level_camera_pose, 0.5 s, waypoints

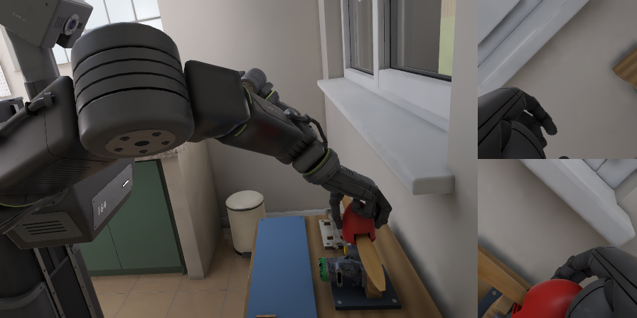R 165 313 505, 5 100 2, 99 -4 -15, 48, tips 12 8 104, 21 68 105, 5 68 105, -9 36 47, -19 35 43. L 120 271 948, 0 100 0, -99 0 13, 15, tips 14 -20 90, 14 -58 91, 5 -37 62, -8 -34 55, -18 -33 50. Base. Camera 448, -5 31 95, 99 15 0
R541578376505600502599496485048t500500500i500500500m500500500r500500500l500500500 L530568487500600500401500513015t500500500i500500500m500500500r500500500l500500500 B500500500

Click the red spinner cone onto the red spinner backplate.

R541582376504600502599496484033t504534492i498481496m500482495r500499500 Lm500500499r500501500l501500499
